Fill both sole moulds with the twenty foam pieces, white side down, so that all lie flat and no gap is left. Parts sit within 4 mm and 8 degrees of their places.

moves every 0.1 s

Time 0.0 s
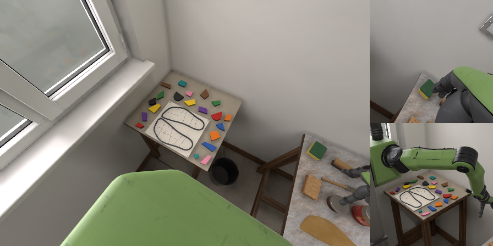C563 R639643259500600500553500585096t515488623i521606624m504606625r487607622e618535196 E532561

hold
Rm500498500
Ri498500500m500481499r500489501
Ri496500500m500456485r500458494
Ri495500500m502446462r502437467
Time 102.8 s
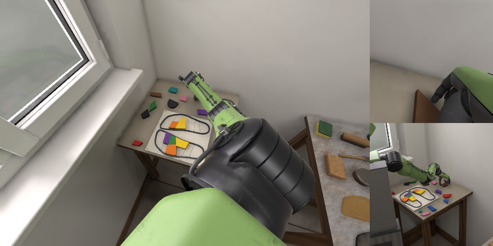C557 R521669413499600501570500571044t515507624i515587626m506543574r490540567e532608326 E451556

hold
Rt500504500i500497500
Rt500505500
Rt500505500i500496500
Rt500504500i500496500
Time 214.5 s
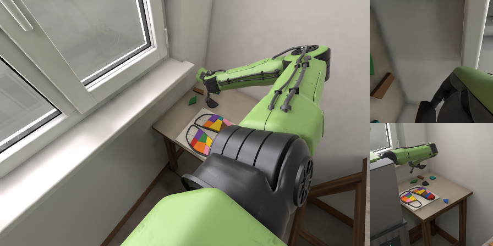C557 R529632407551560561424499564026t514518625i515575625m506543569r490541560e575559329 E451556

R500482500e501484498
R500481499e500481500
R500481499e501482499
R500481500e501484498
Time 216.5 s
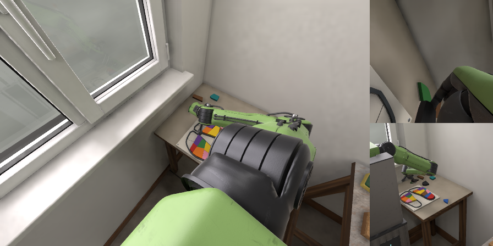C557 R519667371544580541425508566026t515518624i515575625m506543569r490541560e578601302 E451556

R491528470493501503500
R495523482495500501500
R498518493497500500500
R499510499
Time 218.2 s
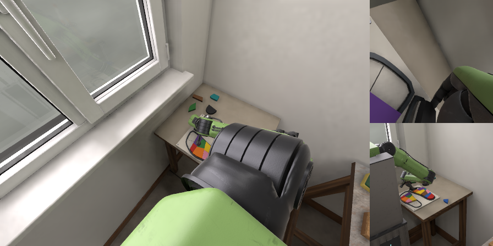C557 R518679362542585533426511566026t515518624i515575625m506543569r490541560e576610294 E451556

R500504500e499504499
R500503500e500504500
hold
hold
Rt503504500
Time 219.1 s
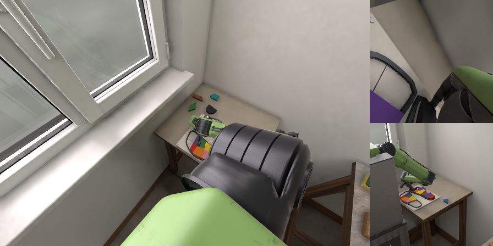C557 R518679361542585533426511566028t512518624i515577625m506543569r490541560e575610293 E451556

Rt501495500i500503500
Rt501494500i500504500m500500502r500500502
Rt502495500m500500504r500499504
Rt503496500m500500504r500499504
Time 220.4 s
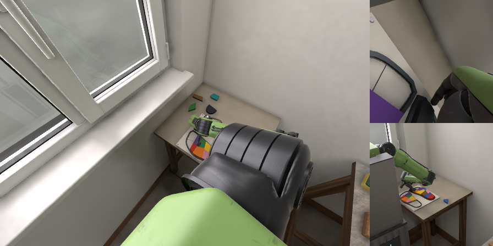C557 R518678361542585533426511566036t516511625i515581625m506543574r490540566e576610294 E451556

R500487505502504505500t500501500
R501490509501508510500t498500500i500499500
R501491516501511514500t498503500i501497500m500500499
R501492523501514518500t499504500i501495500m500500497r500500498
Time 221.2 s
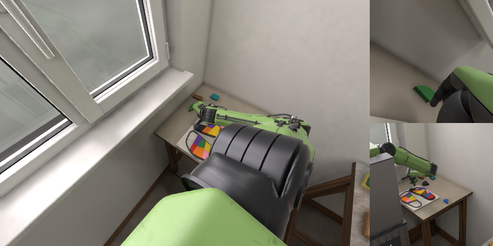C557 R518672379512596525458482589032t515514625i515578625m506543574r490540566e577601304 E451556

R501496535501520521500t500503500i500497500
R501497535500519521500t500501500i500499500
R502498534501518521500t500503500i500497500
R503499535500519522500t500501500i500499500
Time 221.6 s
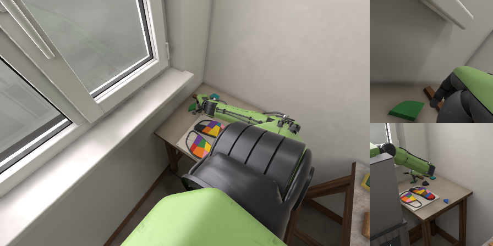C557 R518671394488596526493474596028t515516625i515576625m506543574r490540566e572604307 E451556

R502500535500519522500t500504500i500497500r500500499
R501501535500519521500t500501500i500499500r500499500
R502502534500519521500r500500501
R503502532500518522500i500501500r500500501
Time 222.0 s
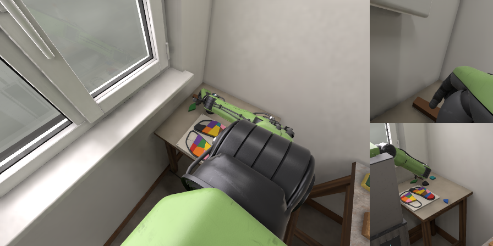C557 R518672409465588532530478593025t516518625i515574625m506543574r490540566e563609311 E451556

R504503531500518522500
R506504531500518522500
R505504526499517519500
R503502521499514515500
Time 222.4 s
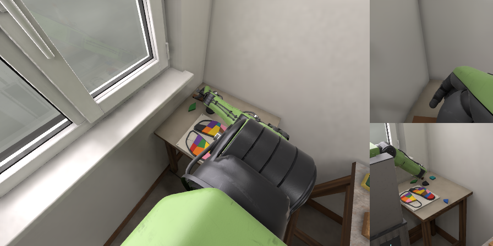C557 R519674421448574543558493581026t515518625i515575625m506543574r490540567e550612316 E451556

R501500514499510510500
hold
hold
R501499500
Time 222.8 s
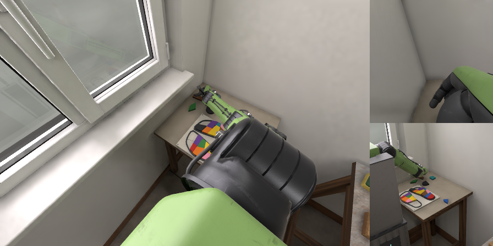C557 R519674425446569547565500576026t515518625i515575625m506543574r490540567e546612318 E451556

hold
R500501500
R500505500e501506500
R500512500e501514500
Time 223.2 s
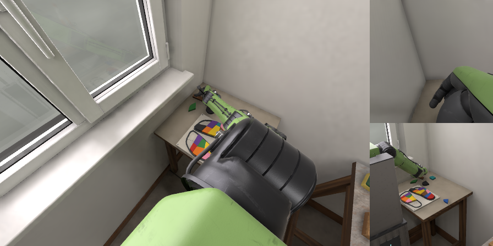C557 R520674425446570547565499576026t515518625i515575625m506543574r490540567e546612318 E451555

R500516500e501517500
R500514500e501514500
Re501508500
hold
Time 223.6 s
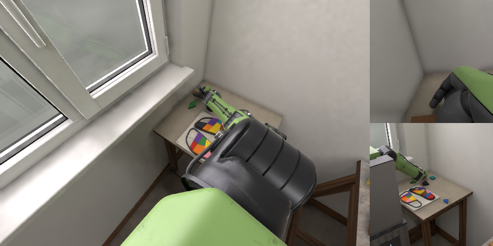C557 R520674425446570547565499576026t515518625i515575625m506543574r490540567e546612318 E451556

hold
hold
hold
R499501500
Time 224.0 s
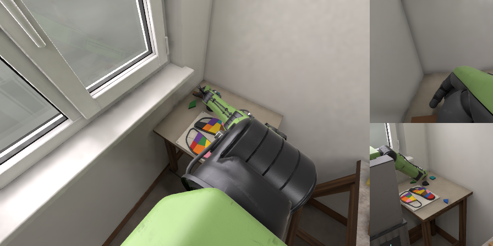C557 R520673425446570547565499576026t515518625i515575625m506543574r490540567e546612318 E451556

R500503500
R500504500
R499505500
R500505500
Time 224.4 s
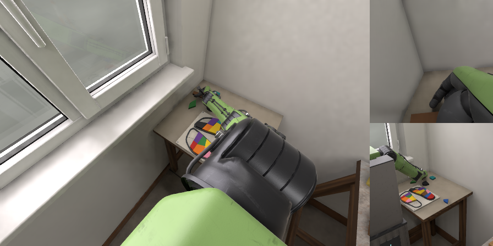C557 R519676425446570547565500576026t515518625i515575625m506543574r490540567e544612318 E451556

R500506500500500500500
R500505500
hold
R500501500500500500500
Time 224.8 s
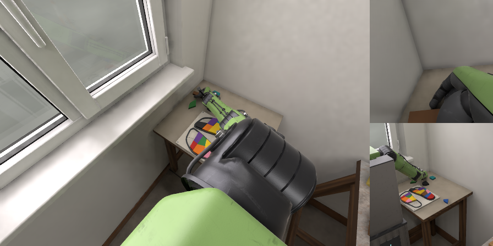C557 R519677425446570547565500576026t515518625i515575625m506543574r490540566e542612319 E451556

hold
hold
Rt500506500i500495500
hold
Rt500506500i500495500
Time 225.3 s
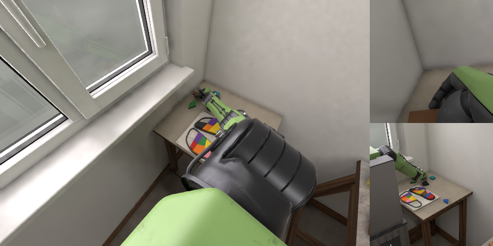C557 R519677425446570547565500576019t516523625i515571625m506543574r490540566e542612319 E451556

Rt500505500i500495500
Rt500505500
R500500500t500505500i500495500
Rt500502499i500498499
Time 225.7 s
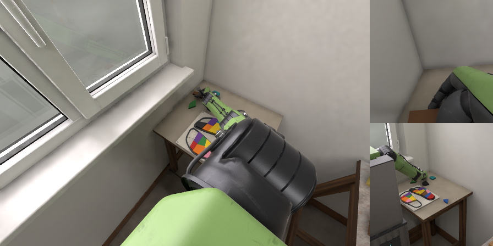C557 R519677425446570547565500576014t516527625i515568626m506543574r490540566e542612319 E451556

Rt499503499i500497499m500500499r500500498
Rm500500498
Rm500500497r500500497
Rt500503499r500501498
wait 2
R500498500
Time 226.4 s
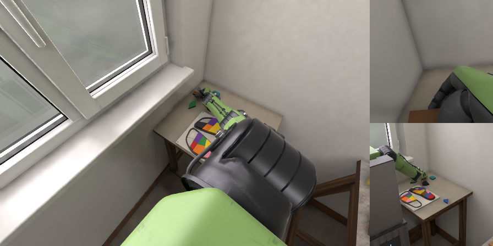C557 R519677425446570547565500576013t515527624i515568625m506543571r490541563e542612319 E451556

R500492500e500492500
R500486500e499486500
R499485500e498485501
R499492499e499492500
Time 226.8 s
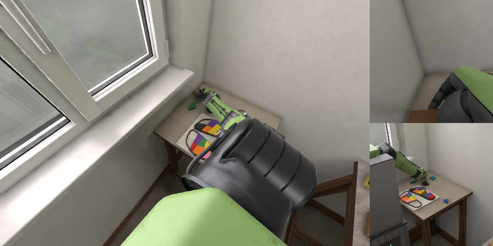C557 R519677425446570547565500576013t515527624i515568625m506543571r490541563e542612319 E451555

R500498500
hold
hold
hold
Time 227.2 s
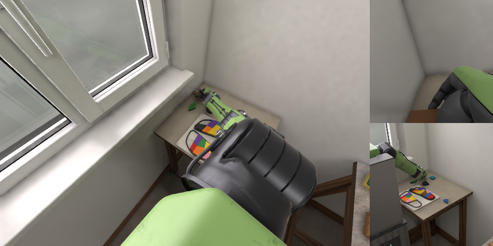C557 R519677425445570547565500576013t515527624i515568625m506543571r490541563e542612319 E451556

R511490495502498499500
R524481490503496498500
R537483484503494499500
R545491479502492500500
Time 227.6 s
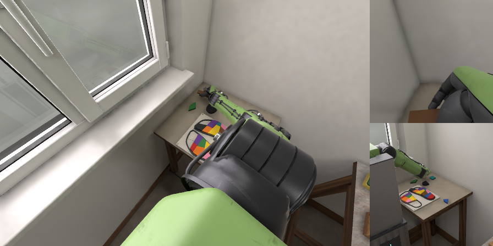C557 R529672421445569546561496579013t515527624i515568625m506543571r490541563e557609315 E451556

R548496476500490501500
R548499475498490501500
R548501476496490500500
R547504476496491500500
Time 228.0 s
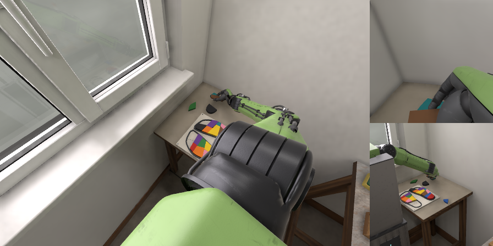C557 R550671410438570535548499587013t515527624i515568625m506543571r490541563e573599311 E451556

R538511478498493501500
R526515482500496501500
R512511489500499501500
hold
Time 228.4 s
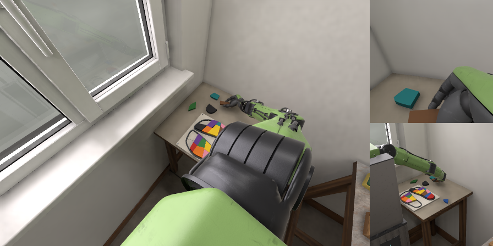C557 R562676402434569530542501591013t515527624i515568625m506543571r490541563e574599309 E451556

hold
hold
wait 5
R500502500
R500508500e500508500
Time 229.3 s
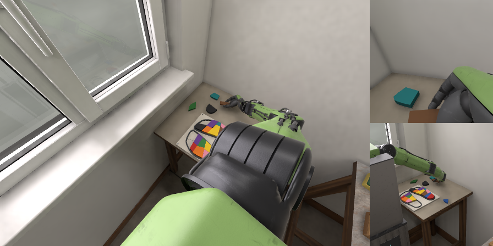C557 R562676402435570530543501590013t515527624i515568625m506543571r490541563e574600309 E451556

R500514500e501514500
R501515500e502516500
R500510500e501511500
Re501504500
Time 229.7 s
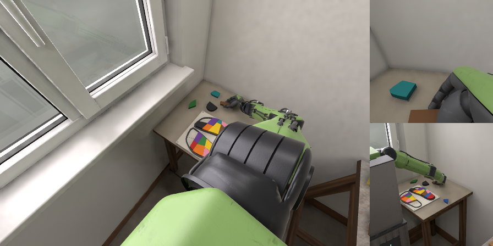C557 R562676402435570530543501590013t515527624i515568625m506543571r490541563e574600309 E451556

hold
hold
hold
hold
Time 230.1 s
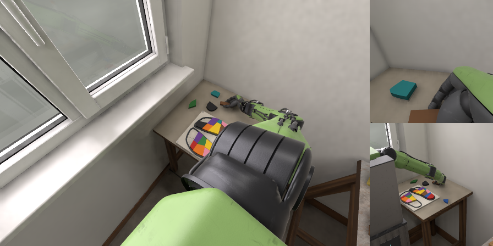C557 R562676402435570530543501591013t515527624i515567625m506543571r490541563e574600309 E451556

R500500500t500501500i500499500
Rt500501500i500499500
Rt500499500i500501500
Rt500497500i500503500
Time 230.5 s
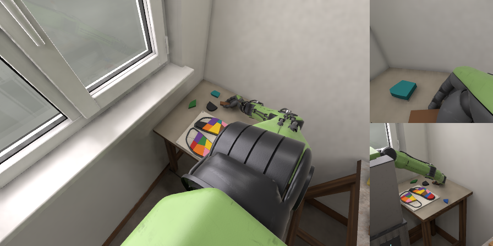C557 R562676402435570530543501590014t515527624i515568625m506543571r490541563e574600309 E451556

Rt500496500i500504500
Rt500496500
Rt500497500m500500502r500500502
Rr500499502
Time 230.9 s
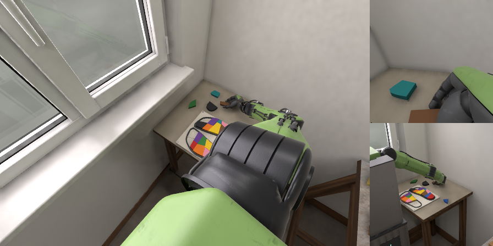C557 R562676402435570530543501590021t515522624i515572625m506543572r490541564e574600309 E451556

Rm500500502r500499502
Rt500499500m500500502
Rr500500501
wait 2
R500494500499499500500
R501487501498498500500t500496500i500504500
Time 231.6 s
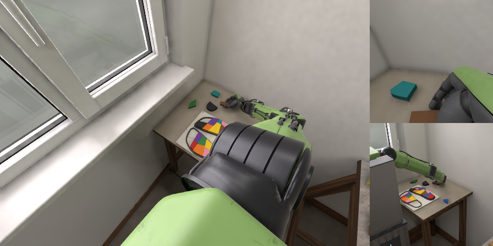C557 R562675402434570529542502591022t515521624i515572625m506543574r490540566e575599309 E451556

R500482501497497501500t500487500i500513500
R499481500496497501500t500485500i500515500
R499487500497498501500
hold
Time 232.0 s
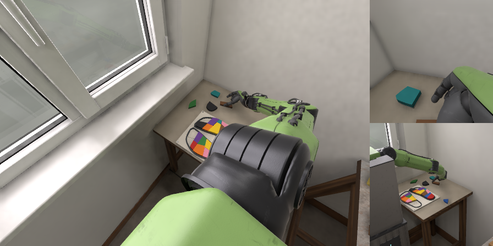C557 R562669403433570523539506592044t515506624i515588625m506543574r490540566e580591311 E451556

hold
hold
B500500502
B500500511
B500500527
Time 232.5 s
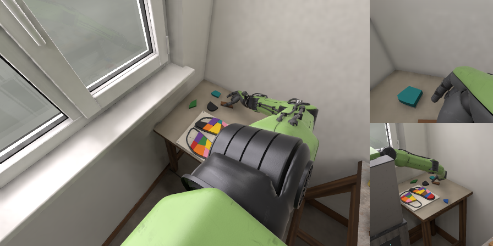C557 R562669403433570523539506592045t515505624i515588625m506543574r490540566e579591311 E451555

R498500500 B500500545
R497500501 B500500556
B500500560
R499499500 B500500557
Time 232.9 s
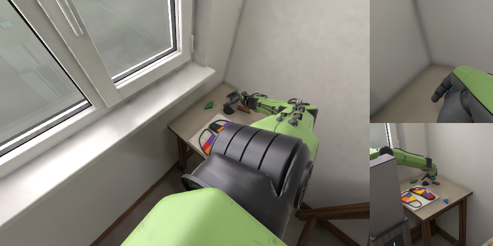C557 R562669403433570524539506592045t515505624i515588625m506543574r490540566e580591311 E451555

B500500546
B500500530
R502500499 B500500512
R503500499
